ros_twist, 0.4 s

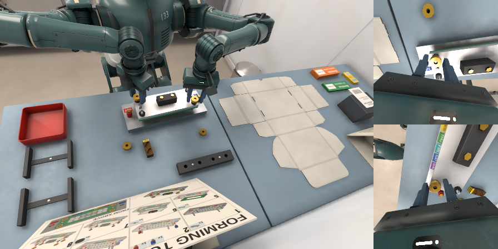R 344 -126 934, -1 2 -100, 90 44 0, 36. L 420 63 935, 0 0 -100, -43 -90 0, 36. Base. Camera 769 -238 1440, -43 36 -83, 45 88 16

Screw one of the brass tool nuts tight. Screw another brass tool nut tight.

right_twist: {linear: {x: -0.001, y: -0.001, z: 0.000}, angular: {x: 0.02, y: -0.05, z: 2.14}}
right_gripper: {position: 0.036}
left_twist: {linear: {x: 0.000, y: 0.000, z: 0.000}, angular: {x: 0.00, y: 0.00, z: 2.14}}
left_gripper: {position: 0.036}
cmd_vel: {linear: {x: 0.000, y: 0.000}, angular: {z: 0.000}}
